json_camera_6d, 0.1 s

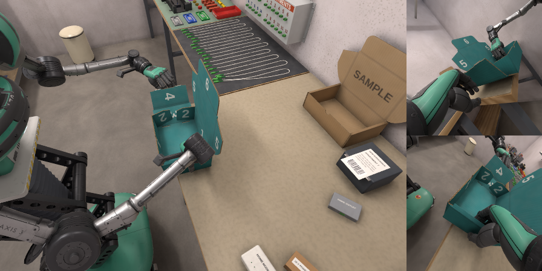R -43 101 789, 5 70 71, -29 -67 68, 13, tips 15 34 125, 21 63 125, 4 63 125, -12 62 122, -28 59 109. L -154 -177 1001, 53 80 28, -54 6 84, 13, tips 15 -33 125, 21 -61 125, 4 -61 126, -13 -62 121, -27 -63 109. Base. Camera 693, -4 -65 -76
{"right": {"position": [-0.043, 0.101, 0.789], "rotation": [-0.956, 0.243, -0.164, -0.289, -0.674, 0.681], "gripper": 0.013, "thumb": [0.015, 0.034, 0.125], "index": [0.021, 0.063, 0.125], "middle": [0.004, 0.063, 0.125], "ring": [-0.012, 0.062, 0.122], "little": [-0.028, 0.059, 0.109]}, "left": {"position": [-0.154, -0.177, 1.001], "rotation": [-0.658, 0.594, -0.463, -0.537, 0.062, 0.841], "gripper": 0.013, "thumb": [0.015, -0.033, 0.125], "index": [0.021, -0.061, 0.125], "middle": [0.004, -0.061, 0.126], "ring": [-0.013, -0.062, 0.121], "little": [-0.027, -0.063, 0.109]}, "base": [0.000, 0.000, 0.000]}

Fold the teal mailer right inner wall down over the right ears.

{"right": {"position": [-0.042, 0.101, 0.788], "rotation": [-0.957, 0.240, -0.161, -0.284, -0.675, 0.681], "gripper": 0.011, "thumb": [0.015, 0.036, 0.124], "index": [0.021, 0.062, 0.125], "middle": [0.004, 0.062, 0.125], "ring": [-0.012, 0.061, 0.122], "little": [-0.028, 0.060, 0.109]}, "left": {"position": [-0.137, -0.144, 1.000], "rotation": [-0.714, 0.557, -0.424, -0.476, 0.058, 0.878], "gripper": 0.014, "thumb": [0.015, -0.032, 0.125], "index": [0.021, -0.061, 0.126], "middle": [0.004, -0.061, 0.126], "ring": [-0.013, -0.062, 0.121], "little": [-0.027, -0.064, 0.109]}, "base": [0.000, 0.000, 0.000]}
